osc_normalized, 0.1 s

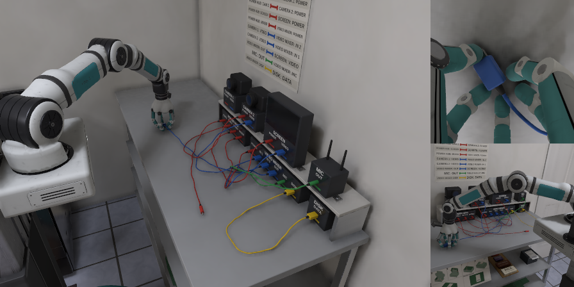R 505 556 16, 0 1 -100, 2 -100 -1, 44, tips 0 -45 147, 19 -6 147, 13 18 148, -13 18 148, -20 -6 147. Base. Camera 207 -767 755, 33 78 -53, 92 -39 0

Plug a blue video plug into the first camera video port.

[0.000, 0.000, 0.000, 0.000, 0.000, 0.000, 0.58, 0.000, 0.000, 0.000, 0.000, 0.000, 0.000, -0.011, -0.015, 0.000, 0.011, -0.015, 0.000, 0.000, 0.000, 0.000, 0.000, 0.000, 0.000]
